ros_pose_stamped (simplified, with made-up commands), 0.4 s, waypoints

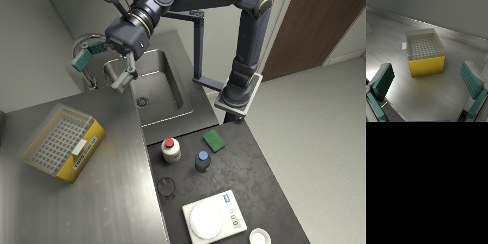R 577 -204 604, 98 -10 -17, -10 -99 1, 96. Camera 731 85 910, -42 -26 -87, -46 89 -4
pose: {position: {x: 0.5775, y: -0.2035, z: 0.6044}, orientation: {x: 0.765, y: -0.035, z: 0.642, w: 0.036}}
gripper: {position: 0.0960}

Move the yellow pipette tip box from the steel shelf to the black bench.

pose: {position: {x: 0.5747, y: -0.2127, z: 0.5820}, orientation: {x: 0.870, y: 0.029, z: 0.492, w: -0.015}}
